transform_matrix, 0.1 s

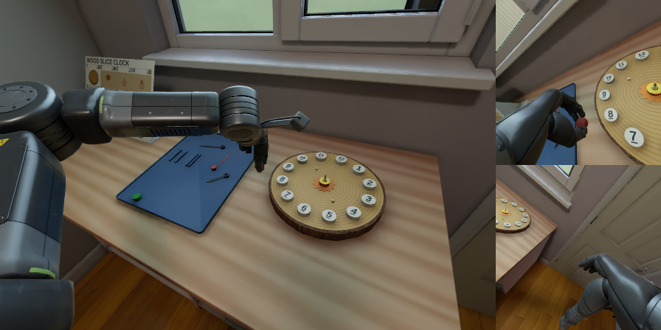R 300 -379 361, 1 0 -100, 100 0 1, 96, tips 15 -12 123, 21 106 124, 4 106 125, -13 107 122, -28 104 102. L 558 255 96, -1 1 -100, -94 -35 0, 15, tips 15 -31 124, 24 -60 125, 6 -61 125, -10 -43 56, -22 -42 51. Base. Head 29 30. Camera 172 43 468, 64 41 -65, 47 -88 -10
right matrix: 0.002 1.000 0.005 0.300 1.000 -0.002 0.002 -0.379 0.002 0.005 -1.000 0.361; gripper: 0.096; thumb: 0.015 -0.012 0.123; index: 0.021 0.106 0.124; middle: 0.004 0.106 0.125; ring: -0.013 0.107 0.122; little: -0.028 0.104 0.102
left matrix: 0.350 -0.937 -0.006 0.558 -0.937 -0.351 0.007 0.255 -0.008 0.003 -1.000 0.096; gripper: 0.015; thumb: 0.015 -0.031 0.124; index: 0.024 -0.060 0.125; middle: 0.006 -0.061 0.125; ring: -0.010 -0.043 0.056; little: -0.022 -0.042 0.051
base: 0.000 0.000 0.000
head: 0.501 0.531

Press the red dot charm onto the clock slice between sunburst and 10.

right matrix: 0.001 1.000 0.005 0.300 1.000 -0.001 0.003 -0.379 0.003 0.005 -1.000 0.362
left matrix: 0.174 -0.985 -0.002 0.602 -0.985 -0.174 0.000 0.203 -0.001 0.002 -1.000 0.093; gripper: 0.000; thumb: 0.016 -0.048 0.118; index: 0.023 -0.052 0.122; middle: 0.005 -0.052 0.121; little: -0.021 -0.041 0.051
head: 0.499 0.531
